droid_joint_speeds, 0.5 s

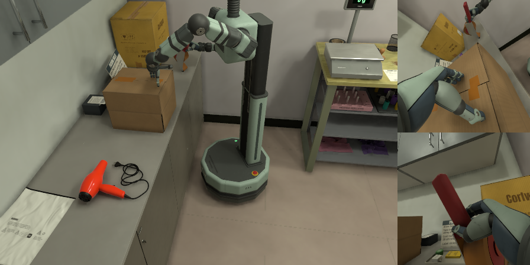R joints 110 135 5 103 -63 -47 -61, 236 -413 997, 80 58 -16, 53 -55 65, 15, tips 15 24 104, 18 54 105, 5 51 105, -10 47 102. L joints 128 12 18 90 -23 -38 -76, 507 57 1064, 0 -3 -100, 4 100 -3, 81, tips 12 9 102, 18 -89 104, 3 -89 105, -11 -90 102. Torso joints 823. Base. Camera 653 1514 1895, -19 -74 -64, -96 28 -4

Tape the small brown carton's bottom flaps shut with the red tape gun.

[-0.23, -0.21, 0.22, 0.25, -0.12, 0.10, 0.27, 1.00, -0.002, 0.000, 0.001, 0.000, 0.000, 0.000, 0.000, 0.000, 0.000, -0.001, 0.000, 0.000, 0.00, 0.00, 0.00, 0.00, 0.00, 0.00, 0.00, 0.12, 0.000, 0.000, 0.000, 0.000, 0.000, 0.000, 0.000, 0.000, 0.000, 0.000, 0.000, 0.000, 0.000, 0.000, 0.000, 0.000]
